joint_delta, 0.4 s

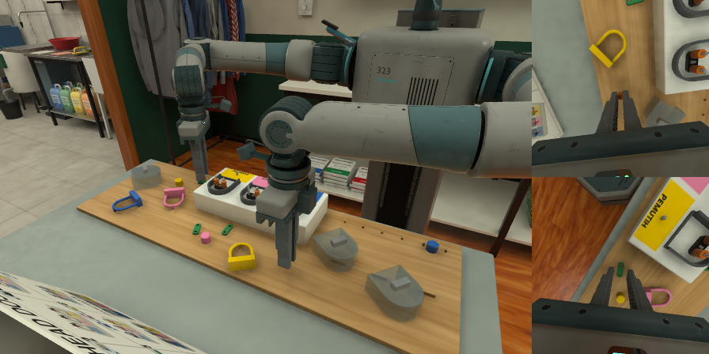R joints 99 76 -99 124 -89 88 -75, 460 -424 895, 0 0 -100, 85 53 0, 28. L joints 94 10 -93 87 -86 88 -6, 611 -41 906, 0 0 -100, -99 -13 0, 11. Torso joints 634. Camera 971 186 1327, -69 -52 -50, -59 81 -3

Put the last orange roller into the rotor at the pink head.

L558386530479558529594489
